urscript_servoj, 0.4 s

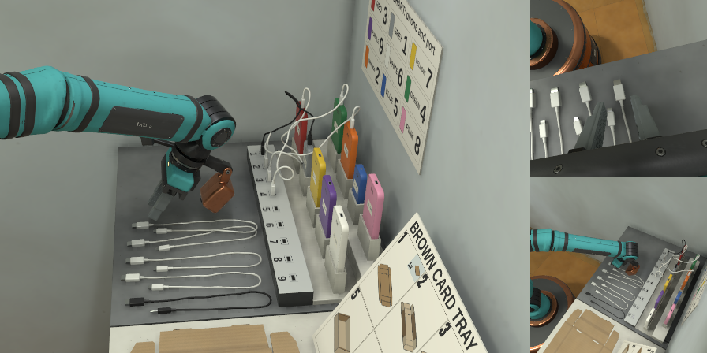R joints -4 10 107 18 87 34, 627 113 50, -41 28 -87, 57 82 0, 34. Base. Camera -73 -940 976, 57 60 -56, 74 -67 3
servoj([-0.0764, 0.1752, 1.8702, 0.3167, 1.5167, 0.5916])
rq_move(176)
set_base([0.000, 0.000, 0.0000])

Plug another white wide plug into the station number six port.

servoj([-0.0907, 0.1722, 1.9079, 0.3231, 1.4812, 0.5937])
rq_move(182)
set_base([0.000, 0.000, 0.0002])
